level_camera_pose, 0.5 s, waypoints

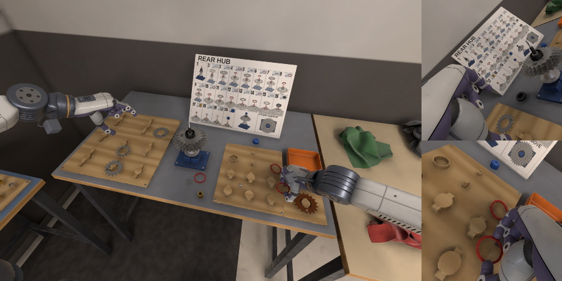R 244 582 345, -21 98 -2, 5 3 100, 22, tips 17 20 107, 17 71 108, 6 44 63, -10 42 57, -22 41 51. L -279 399 475, 32 92 24, -73 40 -55, 49, tips 15 -3 124, 15 -91 126, 7 -43 74, -10 -40 66, -21 -39 60. Base. Head 13 45. Camera 596, 0 71 70, 100 0 0
R561646336479598498505503600022t500500500i500500500m500500500r500500500l500500500 L430600369532592524427540445049t500500500i500500500m500500500r500500500l500500500 B500500500 E500500

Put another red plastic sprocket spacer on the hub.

R544628344479598497497503600007t500505498i501493498r500502499l500500499 Lr500500499
